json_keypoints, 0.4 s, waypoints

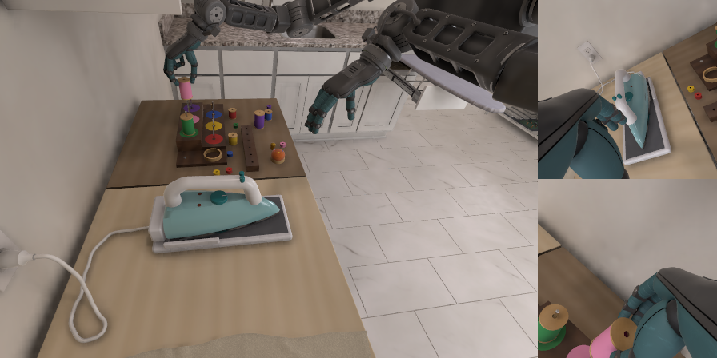R 651 -387 201, 0 0 -100, 100 -9 0, 33, tips 15 22 125, 24 70 126, 7 70 126, -10 43 57. L 395 60 254, 0 0 -100, -100 0 0, 96, tips 15 12 123, 21 -106 124, 4 -106 125, -13 -107 122. Base. Camera 778 494 567, -34 -65 -68, -91 42 6
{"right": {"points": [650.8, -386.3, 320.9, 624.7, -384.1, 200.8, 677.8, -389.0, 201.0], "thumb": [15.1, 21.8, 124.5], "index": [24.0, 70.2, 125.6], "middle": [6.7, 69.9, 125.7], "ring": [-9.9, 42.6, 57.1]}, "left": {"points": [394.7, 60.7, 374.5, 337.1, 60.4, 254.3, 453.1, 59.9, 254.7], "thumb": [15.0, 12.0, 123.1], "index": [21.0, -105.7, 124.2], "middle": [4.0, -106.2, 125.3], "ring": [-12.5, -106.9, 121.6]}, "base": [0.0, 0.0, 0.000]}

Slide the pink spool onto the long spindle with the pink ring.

{"right": {"points": [650.6, -385.4, 320.0, 632.2, -385.0, 199.9, 670.2, -388.5, 200.1], "thumb": [16.1, 28.8, 123.5], "index": [23.1, 66.2, 124.5], "middle": [6.6, 67.6, 125.2], "ring": [-9.9, 42.2, 58.4]}, "left": {"points": [394.8, 60.7, 374.5, 337.1, 60.4, 254.3, 453.1, 59.9, 254.7]}, "base": [0.0, -0.1, 0.000]}
